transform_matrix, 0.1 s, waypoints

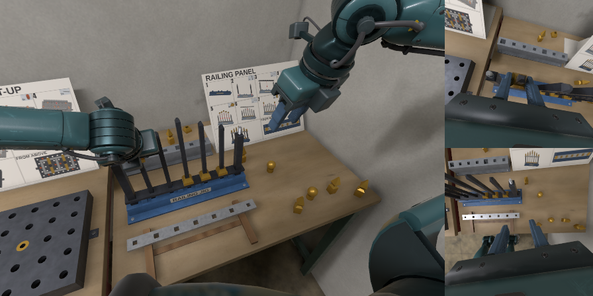R 386 -268 334, 34 6 -94, 17 -99 0, 43. L 524 37 216, 62 0 -79, -1 -100 0, 30. Base. Head -21 42. Camera 107 -30 570, 69 -26 -67, -35 -94 0
right matrix: 0.925 0.172 0.338 0.386 0.162 -0.985 0.056 -0.268 0.342 0.003 -0.940 0.334; gripper: 0.043
left matrix: 0.785 -0.007 0.619 0.524 -0.005 -1.000 -0.005 0.037 0.619 0.000 -0.785 0.216; gripper: 0.030
base: 0.000 0.000 0.000
head: -0.361 0.734

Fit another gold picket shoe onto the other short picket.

right matrix: 0.925 0.172 0.338 0.387 0.162 -0.985 0.056 -0.268 0.342 0.003 -0.940 0.335
left matrix: 0.699 -0.007 0.715 0.522 -0.004 -1.000 -0.006 0.036 0.715 0.002 -0.699 0.180; gripper: 0.029
head: -0.355 0.734
